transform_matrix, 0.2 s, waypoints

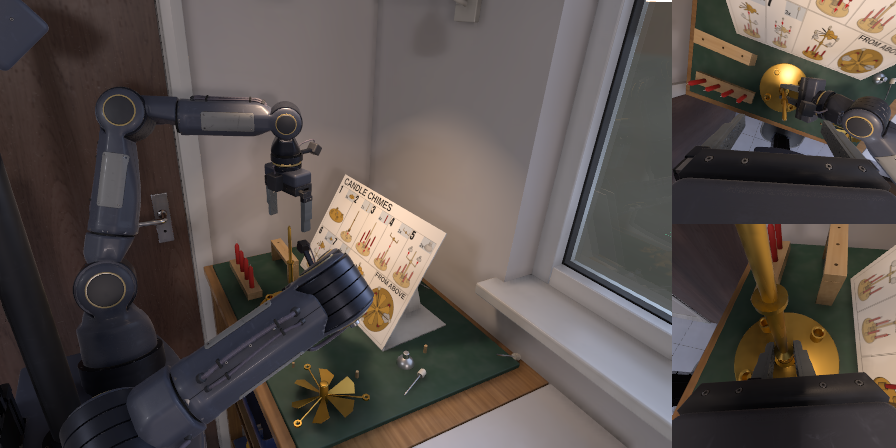R 454 210 52, -20 68 -71, 96 28 0, 26. L 454 211 275, 0 0 -100, 30 -96 0, 110. Base. Camera 133 -667 717, 40 80 -44, 90 -44 2
right matrix: -0.198 0.959 -0.201 0.454 0.681 0.282 0.676 0.210 0.705 -0.003 -0.709 0.052; gripper: 0.026
left matrix: 0.955 0.297 -0.002 0.454 0.297 -0.955 -0.002 0.211 -0.002 0.001 -1.000 0.275; gripper: 0.110
base: 0.000 0.000 0.000

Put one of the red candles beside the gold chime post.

right matrix: -0.113 0.987 -0.118 0.453 0.700 0.163 0.695 0.209 0.705 -0.004 -0.709 0.052; gripper: 0.000
